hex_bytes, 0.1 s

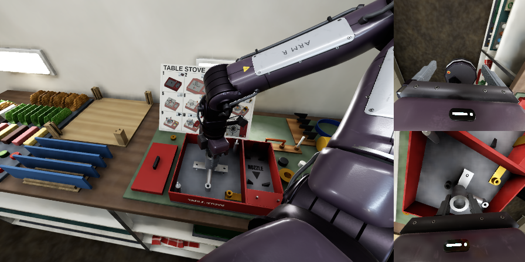R 50 439 333, 1 100 -1, 36 -1 -93, 39. L -539 375 -102, 0 100 0, 16 0 99, 110. Base. Head -36 43. Camera 537, 0 68 73, 100 0 0

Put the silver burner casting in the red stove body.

801802819800800800FF0800800800800800800000800800800800800
